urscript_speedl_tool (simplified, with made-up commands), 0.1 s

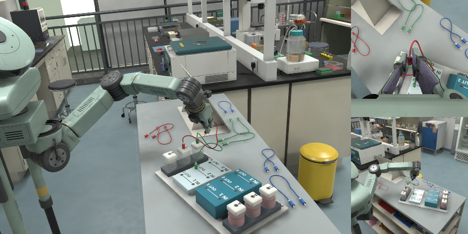R 78 565 1155, 26 82 51, 79 13 -60, 11. Base. Camera 750, -3 41 91, 100 8 0

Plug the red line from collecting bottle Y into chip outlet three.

speedl(in_tool([-0.153, 0.070, 0.101, 0.15, 0.39, -0.74]), a=5)
rq_move(236)
set_base([0.000, 0.000, 0.00])
